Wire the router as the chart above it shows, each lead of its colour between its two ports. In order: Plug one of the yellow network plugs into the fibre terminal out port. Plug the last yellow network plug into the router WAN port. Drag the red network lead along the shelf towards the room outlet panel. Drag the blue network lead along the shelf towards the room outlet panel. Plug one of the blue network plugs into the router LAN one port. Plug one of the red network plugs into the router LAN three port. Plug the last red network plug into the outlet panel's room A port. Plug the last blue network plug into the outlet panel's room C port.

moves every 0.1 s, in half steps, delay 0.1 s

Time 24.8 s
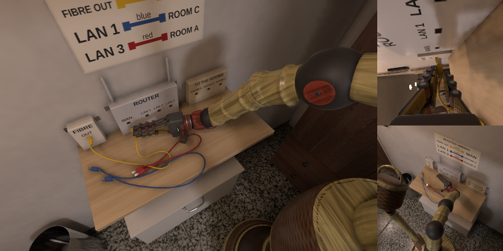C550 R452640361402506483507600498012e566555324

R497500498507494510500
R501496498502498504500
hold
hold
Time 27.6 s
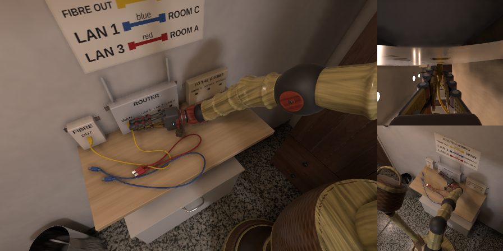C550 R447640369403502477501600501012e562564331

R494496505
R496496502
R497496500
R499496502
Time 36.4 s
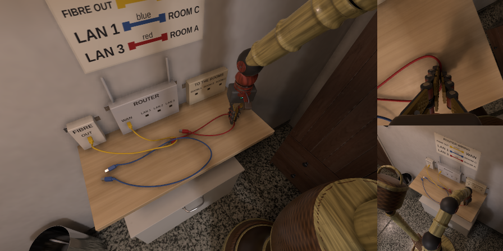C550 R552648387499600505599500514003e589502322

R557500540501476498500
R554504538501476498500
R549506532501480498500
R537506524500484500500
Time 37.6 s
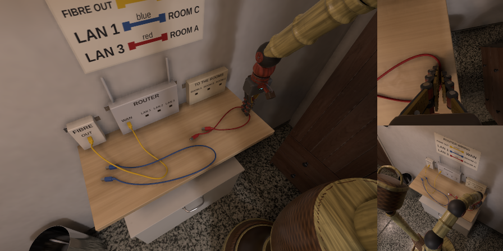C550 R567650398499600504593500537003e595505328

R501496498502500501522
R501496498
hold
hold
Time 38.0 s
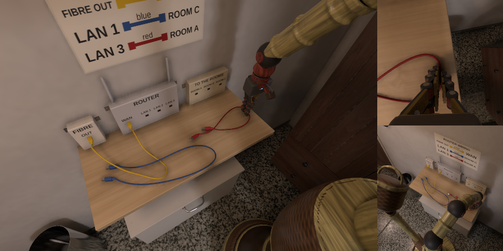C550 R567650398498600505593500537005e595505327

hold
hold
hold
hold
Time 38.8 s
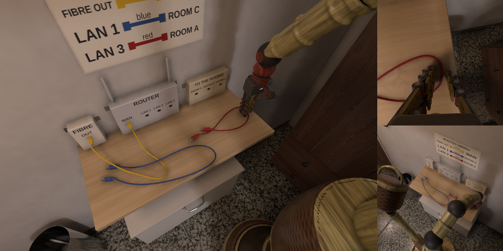C550 R567649398498600505593500537026e595505327

R500462493500490500500
R496462488499482502500
R487464481500474500500
R478468475500466500500
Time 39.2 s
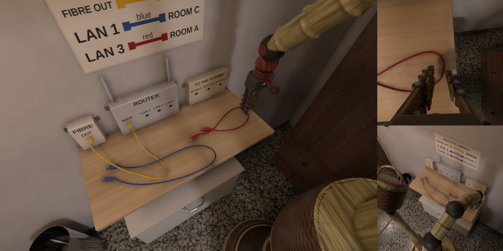C550 R565642395497600505588500548026e596500322

R467472467500462500500
R456472462500462500500
R446474455498464499500
R437476451497464500500
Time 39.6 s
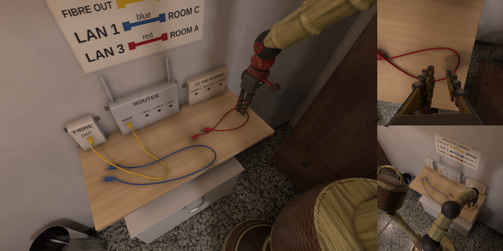C550 R556636388497600504571499570026e594497316

R429478448499462502500
R423478446499462502500
R418480442499462502500
R414482442499464502500
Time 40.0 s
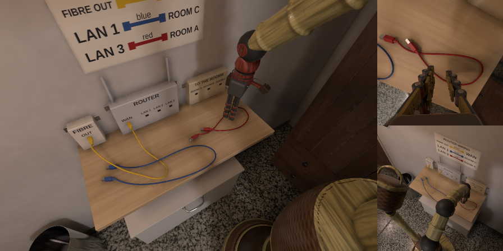C550 R539633376496600503549500587026e588495311

R411484439499464502500
R411488439499464502500
R412490440499464502500
R411492442499462502500
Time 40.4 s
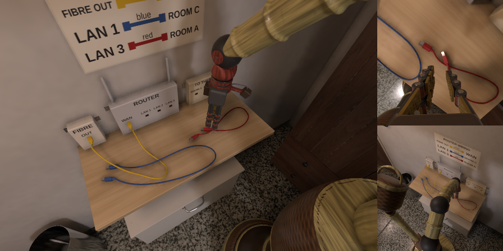C550 R519631364496600502523499597026e580495306

R413494443499462502500
R418496447499464502500
R423500450499464502500
R430502453498462503500
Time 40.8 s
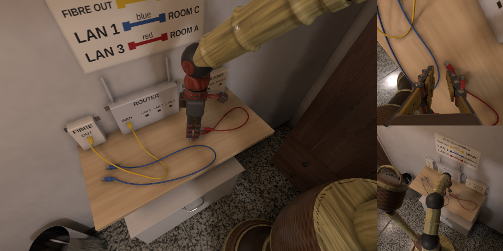C550 R501630353496600500496500600026e571498304

R438506459498462503500
R447508465500462503500
R458512470500464503500
R467512477499464502500
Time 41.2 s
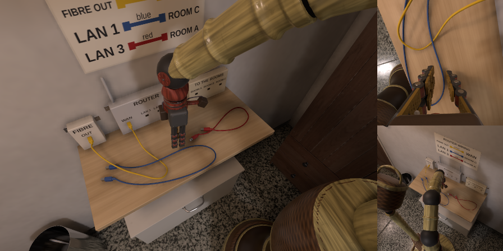C550 R488633346496600499468500595026e564501302

R480512486499468502500
R487508491500476503500
R497504493500488500500
R501498496500496500500
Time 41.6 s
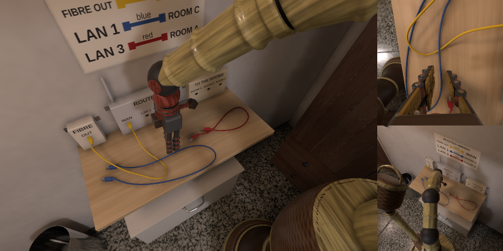C550 R485636343496600497451500587026e560504303

R501496498
hold
R503500500
R501512498
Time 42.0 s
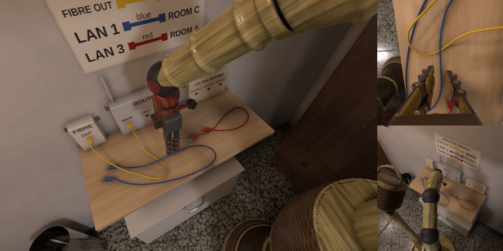C550 R485636344496600497451500587026e560504303

R501528498
R501540498
R501544498
R501538498500500503500
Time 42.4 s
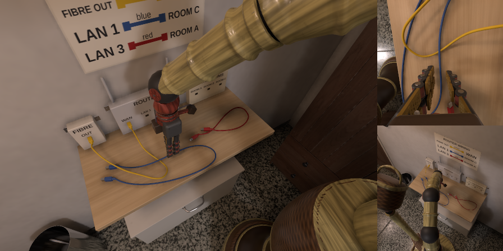C550 R484644344496600497451501587026e557508305

R502532497500500503475
R502522497
R502514497
R501506498
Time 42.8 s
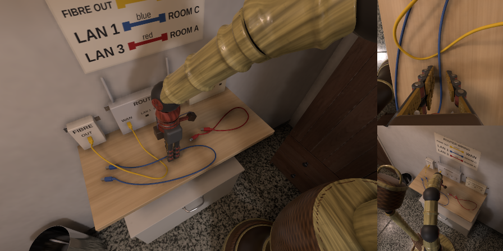C550 R484650343495600497451500587025e555511306

hold
hold
hold
hold
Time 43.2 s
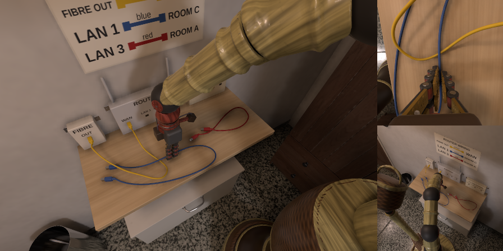C550 R484651343495600497451500587004e555512306

hold
hold
hold
R518490498500502500500
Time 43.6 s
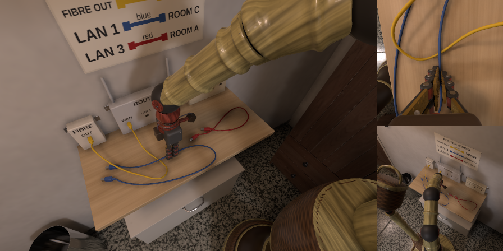C550 R484651343495600497451500587004e555511306

R536484501
R552482503500504500500
R564486503500508500500
R568494504500508500500
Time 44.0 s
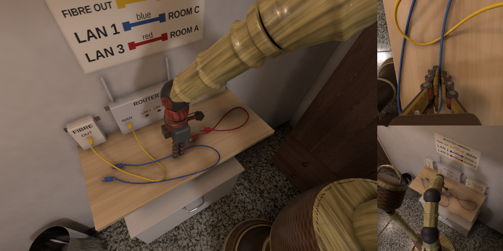C550 R494648344495600498454500589003e561507305

R564498503501506498500
R555504502500506497500
R540506502500506500500
R524506500
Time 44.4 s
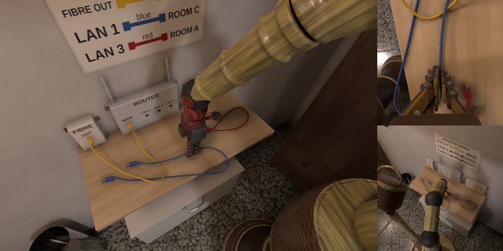C550 R505650345495600498459500591003e567504305

R511500498
R504496498501500498500
hold
hold
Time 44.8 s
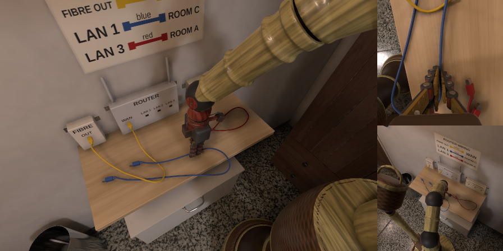C550 R506650345495600498459500591003e567504305

R503496500500500500522
hold
hold
R502496497
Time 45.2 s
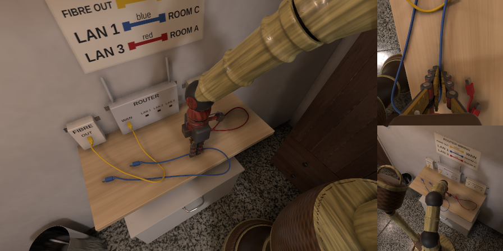C550 R506650345495600498459500591008e567504305

hold
hold
hold
hold
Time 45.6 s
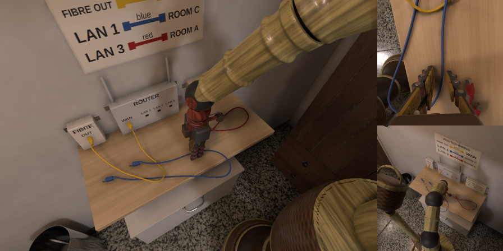C550 R506650345495600498459500591026e567504305

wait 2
R488476496499502504500
R470454491496506509500
R446440486496508512500
R429444482496508512500
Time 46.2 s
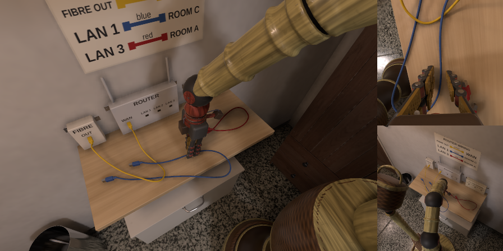C550 R500643343490599497462499593026e569501303

R413452480495508511500
R407464479495508511500
R403476478495508511500
R404484476496508512500
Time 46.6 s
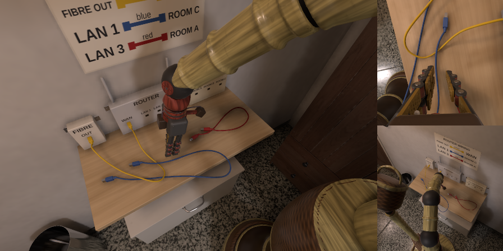C550 R480635340482598494468500595026e563502301

R407496476495508514500
R417508478495510514500
R436516484496508512500
R456518489497506510500
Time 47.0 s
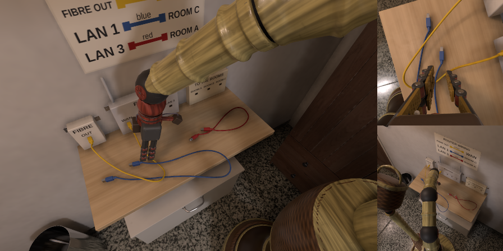C550 R461637336474596493474500597026e554508302

R483512493499504509500
R498502496
hold
hold
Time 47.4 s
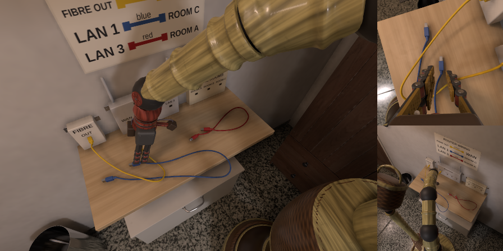C550 R458638335471595493476500597026e554509302

hold
hold
hold
R501498498
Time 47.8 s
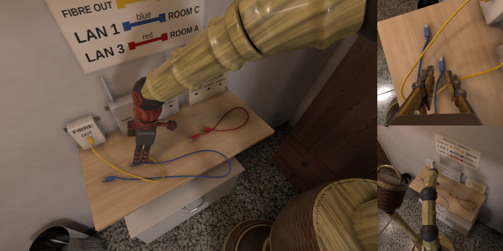C550 R458639335471595493476500597026e553509302

hold
hold
hold
R500512500
R497528500
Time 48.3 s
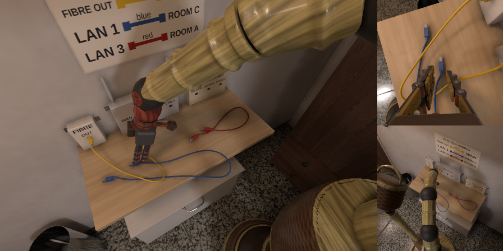C550 R458639335470595493476500597026e553510302

R496538499
R494536498500500500475
R497528498
R497516498
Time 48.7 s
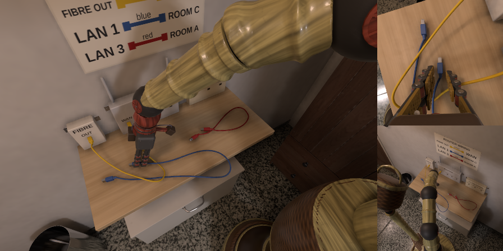C550 R456648335471595493476500597026e549516304

R501506498
hold
R503500500
hold
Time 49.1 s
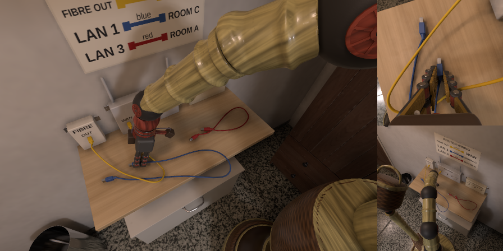C550 R456649335471595493476500597013e548516304

hold
hold
hold
R503498500499502502500
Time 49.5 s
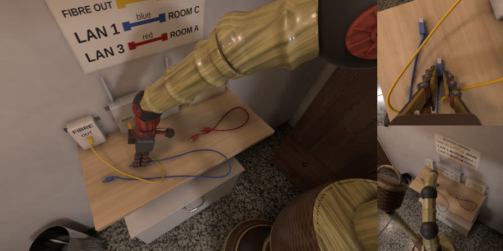C550 R456649335471595492476500597012e548516304

R504492501492506504500
R506484502485512507500
R509476504477516511500
R513472509472518512500
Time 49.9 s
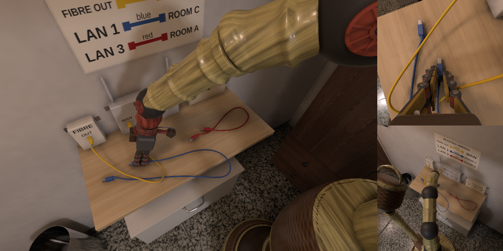C550 R456648336467594487482507598012e551516306

R515472513469520512500
R513472516468520514500
R513474519470520515500
R515478520471520514500
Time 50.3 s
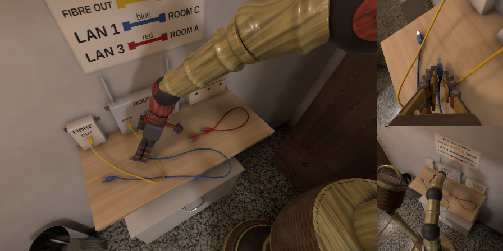C550 R458643339455585473495527596012e557516312

R517478524469522512500
R518480527468522514500
R518482527470520515500
R519484528471520514500
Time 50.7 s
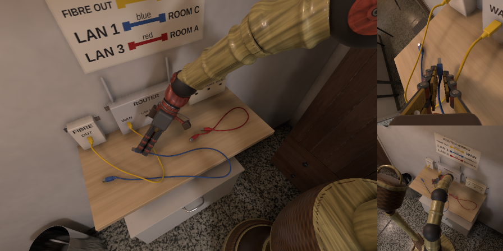C550 R461639344442573463506548587012e562519319

R518486530469520512500
R517486532468520514500
R517490532470520515500
R517492532471522514500
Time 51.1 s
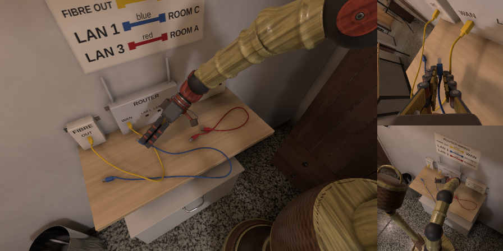C550 R465636351429557458512568573012e565524326

R517492532471522514500
R515494530471520514500
R512498531469520512500
R512500531469520512500
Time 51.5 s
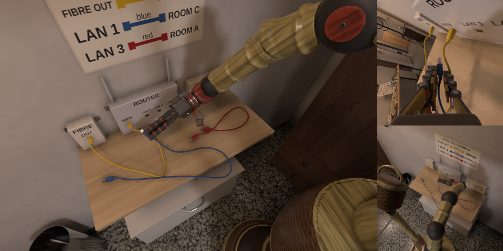C550 R467635358418540459514583554012e568530333

R512500528470522515500
R512502525470522515500
R508504523471522514500
R505506521471520514500
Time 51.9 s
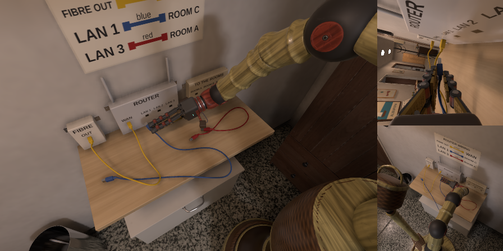C550 R469636365409523466512594531012e569538337

R502508518471522514500
R500510517471522514500
R501510513475518512500
R501506508480514511500
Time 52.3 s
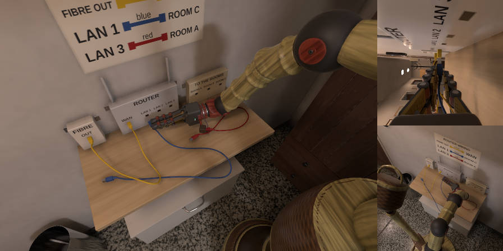C550 R469639370403508477506599509012e568546340

R502502504488508506500
hold
Re506516487
Re506514487
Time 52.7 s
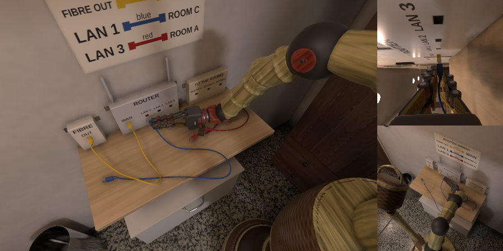C550 R469640371402503481502600501012e568549340

hold
hold
hold
hold
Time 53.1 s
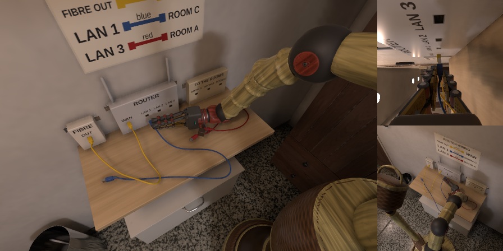C550 R469640371402503481503600501012e569549339

hold
R502494497
hold
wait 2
R497494510
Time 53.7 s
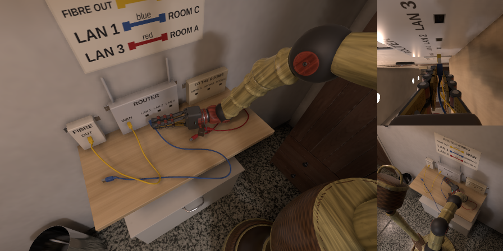C550 R469640370402503481503600501012e568549339

R491494523
R490496525
R493498517
R494494508
